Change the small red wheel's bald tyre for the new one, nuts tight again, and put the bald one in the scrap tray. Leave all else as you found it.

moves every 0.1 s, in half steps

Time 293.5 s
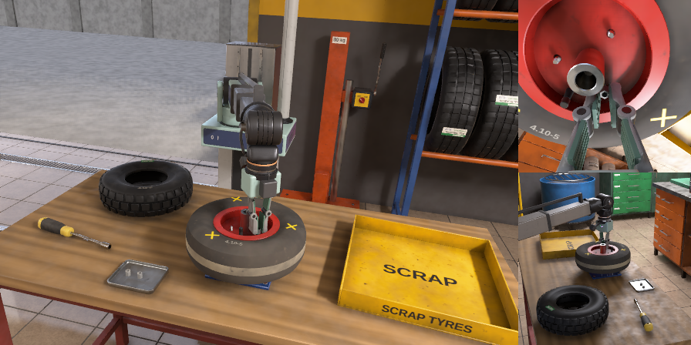C523 R507614445500600500591500542009e504560470

hold
R500500500500470500500
R500500500500422500500
R500500500500378500500
R500500500500354500500
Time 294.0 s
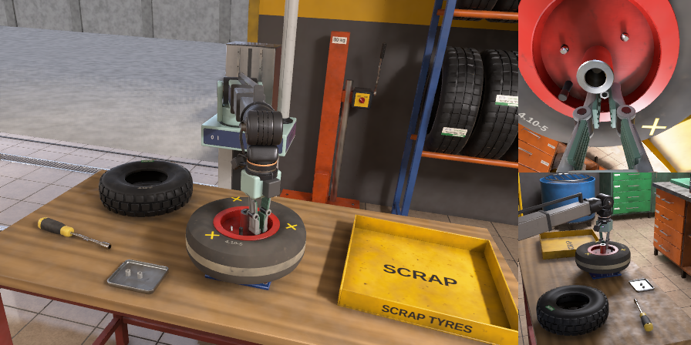C523 R507614445500600500572500569009e504560470

R500500500500346500500
R500500500500342500500
R500500500500342500500
R500500500500342500500
R500500500500342500500
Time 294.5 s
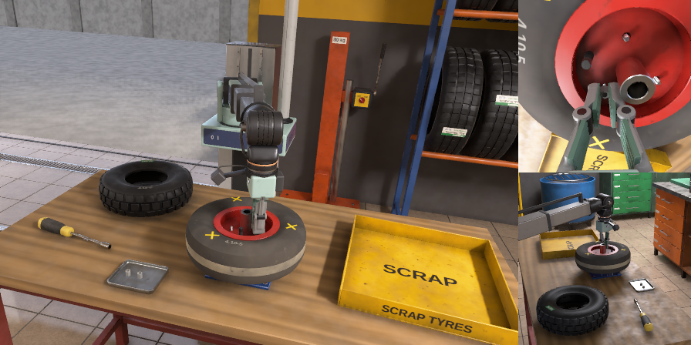C523 R507614445500600500473500596009e504560469

R500500500500342500500
R500500500500342500500
R500500500500342500500
R500500500501340498500
R500500500500340500500
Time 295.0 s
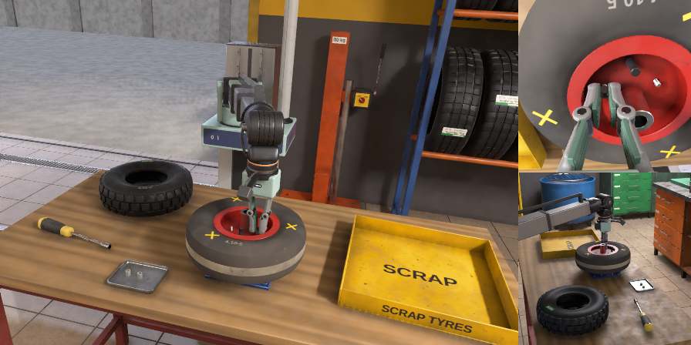C523 R507614445500600500405500531009e505560469

R500500500500340500500
R500500500500342500500
R500500500500342500500
R500500500500342500500
R500496500500372500500
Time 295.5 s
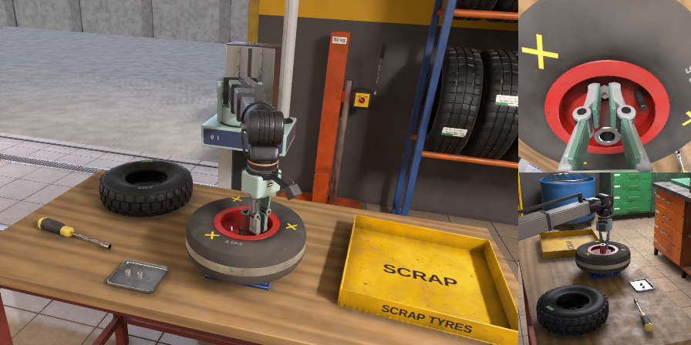C523 R507614445500600500438500422009e505560470

R500492500500420500500
R500490500
R500494500500488500500
hold
hold
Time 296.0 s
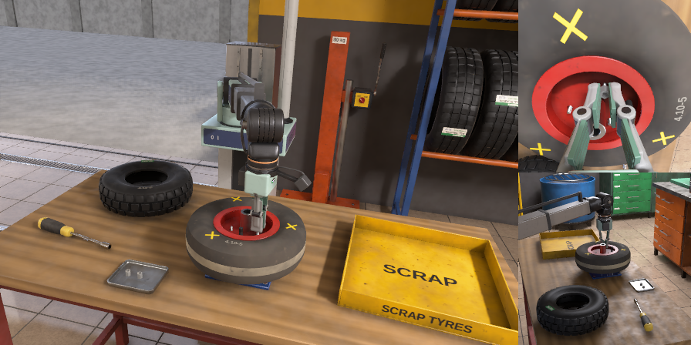C523 R507613445500600500469500405009e505559470

hold
R500472500
R498444499
R492428499500498500500
R482430497
R466448493
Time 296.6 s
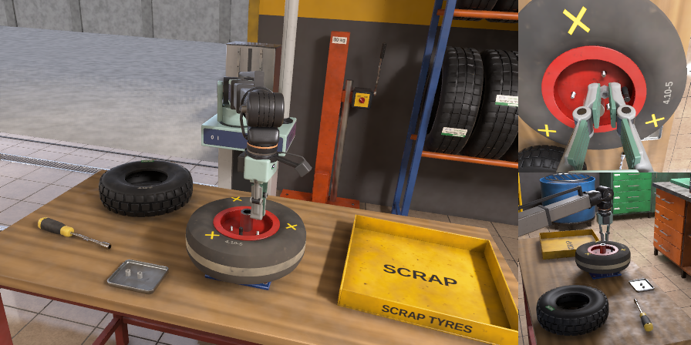C523 R506603445500600500469500405009e504551469

R449464489500496500500
R429480484
R411492481500496500500
R388498474500496500500
R368500471
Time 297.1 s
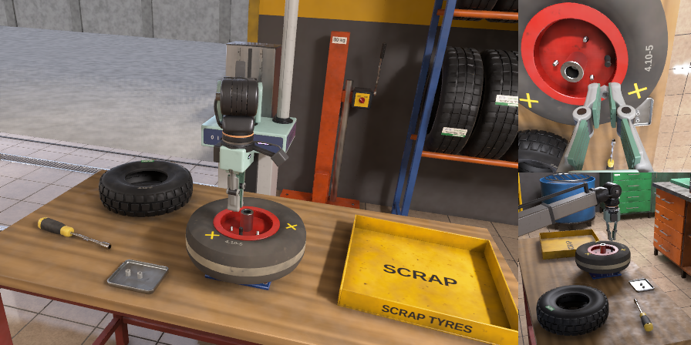C523 R492599441500600500471500404009e491546466

R352502467500496500500
R346508467
R348526467500496500500
R356548468
R380576473499496502500
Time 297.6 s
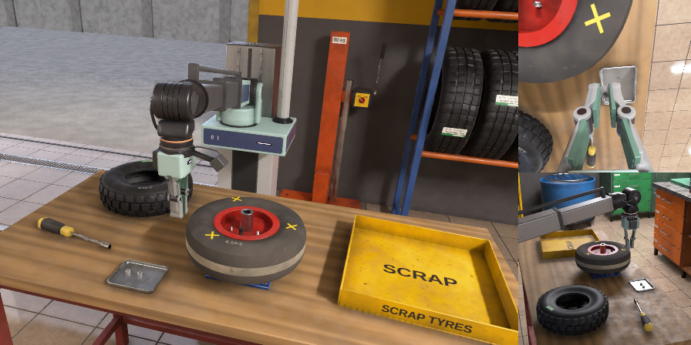C523 R462602435501600500474500404009e464549460

R407598479499496502500
R440608488499496502500
R466606493500496500500
R484596498500496500500
R494584498
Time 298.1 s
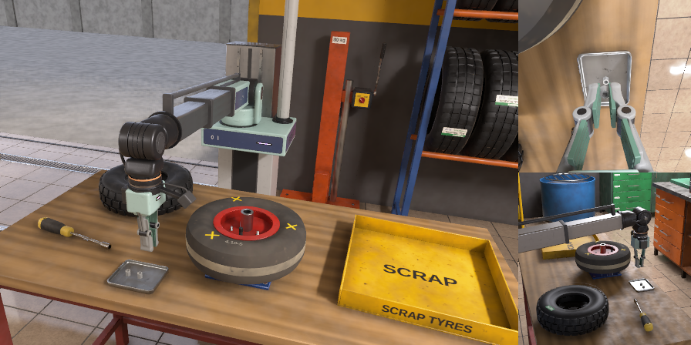C523 R449622432500600500476500403009e453567457

R500568500
R500552500500498500500
R502532501
R500516500
hold
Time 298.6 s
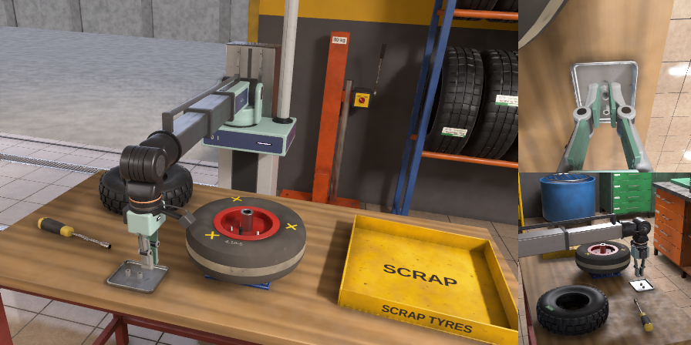C523 R449632432500600500478500403009e453576457

hold
hold
R500520500
R500538500
R500548500
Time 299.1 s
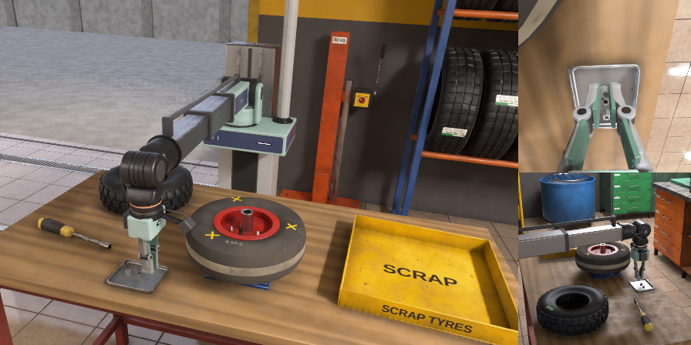C523 R449635432500600500478500403009e452578457

R500540500
R500524500
hold
hold
R500502500
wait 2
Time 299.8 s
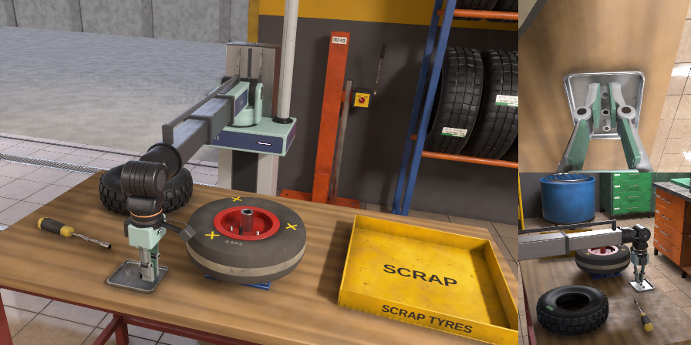C523 R449640432500600500478500403009e452583457

R500502500500500500510
R500502500500500500507
hold
hold
R500480500500504500500
